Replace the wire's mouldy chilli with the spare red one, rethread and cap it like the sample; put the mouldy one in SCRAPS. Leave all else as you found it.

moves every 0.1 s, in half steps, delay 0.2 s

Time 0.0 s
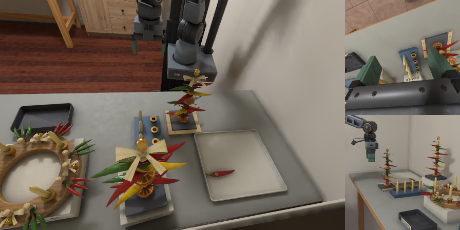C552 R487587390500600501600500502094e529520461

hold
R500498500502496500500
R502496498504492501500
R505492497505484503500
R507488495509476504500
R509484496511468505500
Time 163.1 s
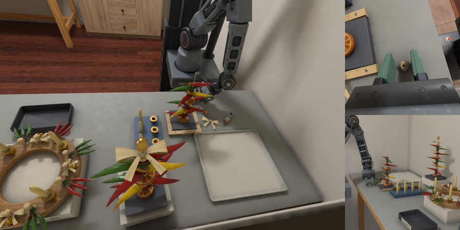C552 R539645386429571497495500600032e559531417

R500500500500500500483
hold
hold
hold
hold
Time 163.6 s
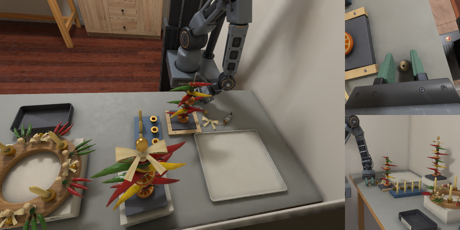C552 R539645386429571497495500600022e559531416

hold
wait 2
R500484500500498500500
R500466500500494500500
R500436500500490500500
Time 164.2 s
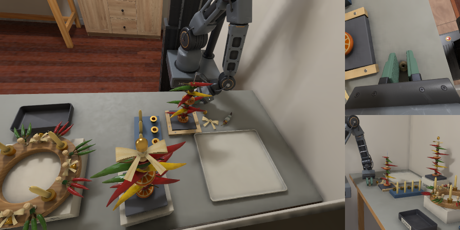C552 R539644386429571496495500600019e559531418

R498412498500484500500
R498398498500482500500
R497394497500482500500
R497392495500482502500
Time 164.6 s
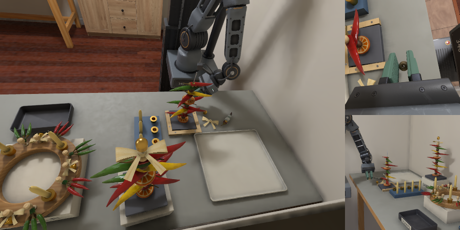C552 R539627386431571489484500599019e550522434

R495392495500482502500
R495392493500480502500
R492394490502480502500
R484400480500480500500
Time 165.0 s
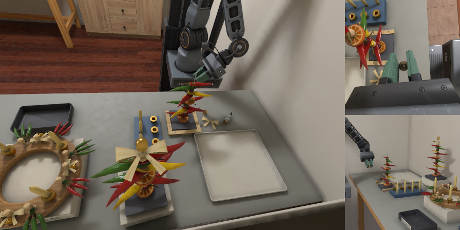C552 R539604385433571479471500596019e538519455

R477410464500480500500
R479426438500480502500
R484442415500480502500
R487454401500480502500
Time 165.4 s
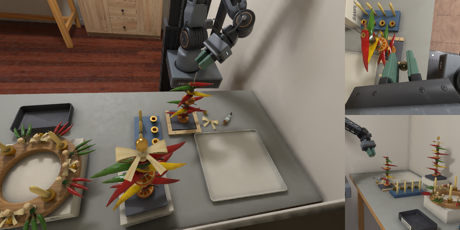C552 R535585377436571470457500590019e534520465

R489458399498480502500
R493462400498482500500
R496468405498482500500
R498478428500486500500
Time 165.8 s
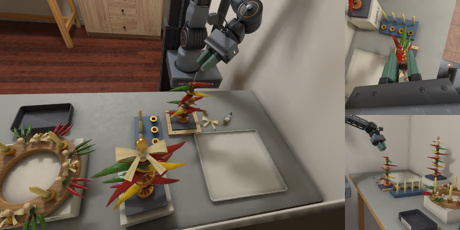C552 R533576356441571461445500583019e539519454

R498486452500492502500
R499492477498496502500
R502498492498498500500
hold
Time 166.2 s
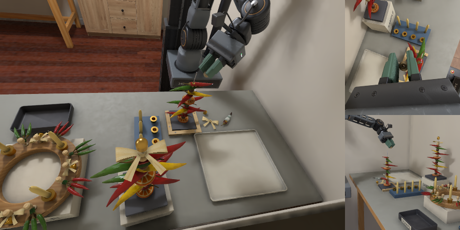C552 R532573345443570457439500579019e540519447

hold
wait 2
R494500507
R486500515
R477500528
